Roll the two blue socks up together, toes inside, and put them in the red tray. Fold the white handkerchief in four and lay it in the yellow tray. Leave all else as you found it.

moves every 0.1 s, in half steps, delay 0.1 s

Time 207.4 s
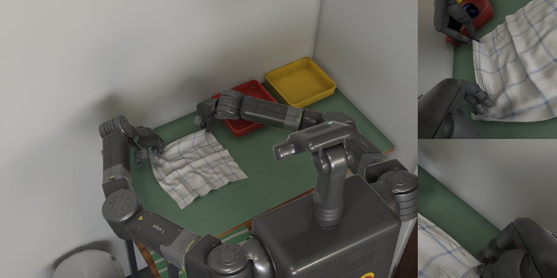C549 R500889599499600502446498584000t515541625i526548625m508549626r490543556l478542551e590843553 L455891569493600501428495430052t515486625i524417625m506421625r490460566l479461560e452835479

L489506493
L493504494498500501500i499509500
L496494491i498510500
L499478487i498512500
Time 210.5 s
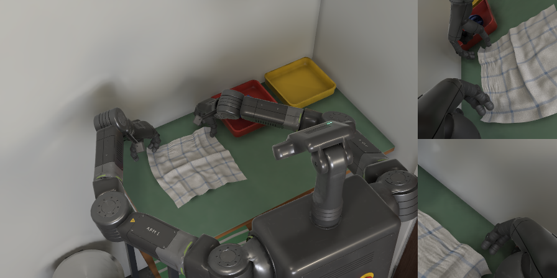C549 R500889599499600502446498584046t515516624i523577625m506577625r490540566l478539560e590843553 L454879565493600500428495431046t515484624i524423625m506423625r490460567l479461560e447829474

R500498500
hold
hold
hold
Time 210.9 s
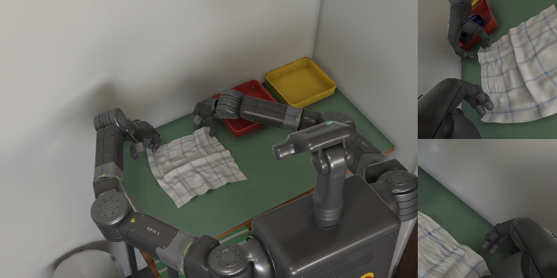C549 R500889599499600502446498584046t515516624i523577625m506577625r490540566l478539560e589843553 L454879565493600500428495431046t515484624i524423625m506423625r490460567l479461560e447829474

hold
R502496501 L504496499500498500500
R502494501 L507496496501494498500
R502488501 L512496493501488498500
R502484499 L515494490503482497500
R502478499 L520492489504474495500
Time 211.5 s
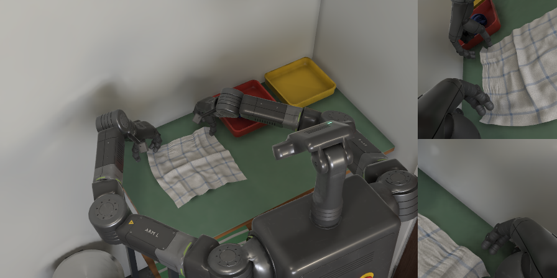C549 R499888600499600502446498584046t515516624i523577625m506577625r490540566l478539560e589842553 L456878564494600500433496426046t515484624i524423625m506423625r490460567l479461560e446829472

R502476499 L525490486502468494500
R506474493 L529488485502464494500
R510474486 L528488483504462493500
R516476480500502500500 L526492482504462495500e484488469
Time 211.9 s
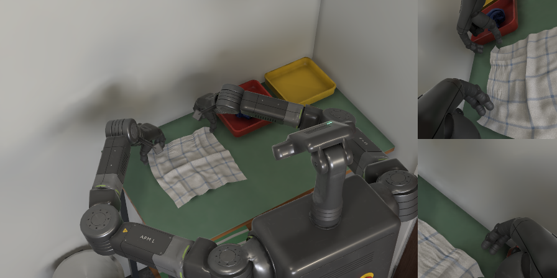C549 R500883599499600502446498584046t515516624i523577625m506577625r490540566l478539560e590841554 L461877561498600501453500412046t515484624i524423625m506423625r490460567l479461560e442829465

R523478469 L521494483503464497500
R528480458501502502500 L519492483503464497500
R533484449501504502500e540504507 L519494483502464499500
R534484445502504501500 L519494483502466499500
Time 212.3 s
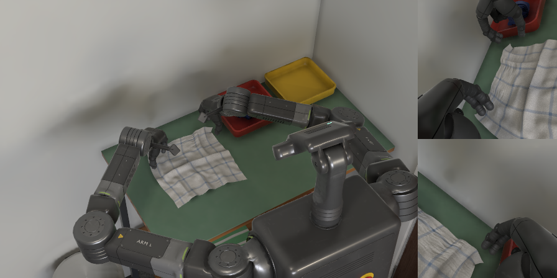C549 R505879592498600503448496585046t515516624i523577625m506577625r490540566l478539560e596841555 L465876558500600503478503402046t515484624i524423625m506423625r490460567l479461560e439827458

R536484446 L517494482502466499500
R533486449500502500500 L515496483501468498500
R529486456 L514494487502472501500
R522490467500502500500 L511494491502478501500
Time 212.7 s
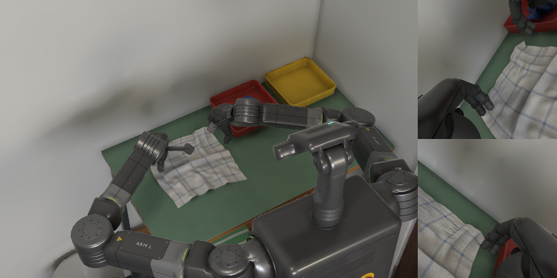C549 R512876579498600504450495586046t515516624i523577625m506577625r490540566l478539560e605843556 L468875554499600505504505400046t515484624i524423625m506423625r490460567l479461560e438826455

R515492477 L508496492500486500500
R510494486 L504498495500492500500
R506496493500500500500 L503498497
R502498499
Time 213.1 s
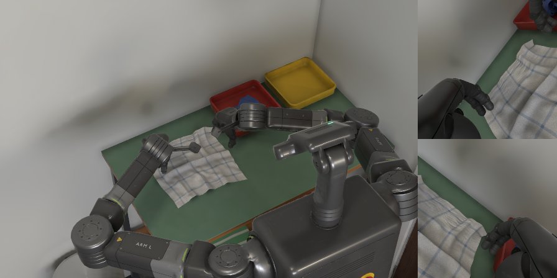C549 R514875576498600504450495586046t515516624i523577625m506577625r490540566l478539560e606843556 L469875553499600505512506401046t515484624i524423625m506423625r490460567l479461560e438827455

hold
hold
R498512499 L502512501498494499500
R496528501498502499500 L501528502496486499500
